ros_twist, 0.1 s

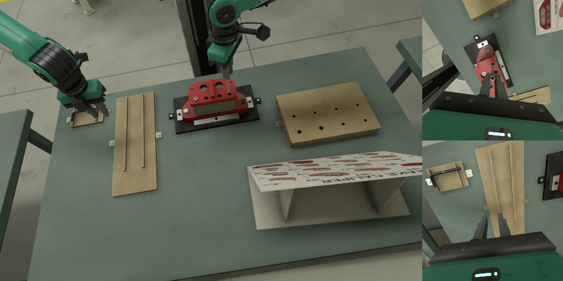R 410 -418 953, 0 0 -100, 13 99 0, 24. L 447 -14 1016, -1 0 -100, 77 -64 -1, 11. Base. Camera 918 -126 1541, -46 2 -89, 25 96 -11

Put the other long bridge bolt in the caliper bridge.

right_twist: {linear: {x: 0.000, y: 0.000, z: 0.000}, angular: {x: 0.00, y: 0.00, z: 0.00}}
right_gripper: {position: 0.024}
left_twist: {linear: {x: 0.003, y: 0.009, z: -0.020}, angular: {x: 0.04, y: -0.12, z: 0.00}}
left_gripper: {position: 0.000}
cmd_vel: {linear: {x: 0.000, y: 0.000}, angular: {z: 0.00}}
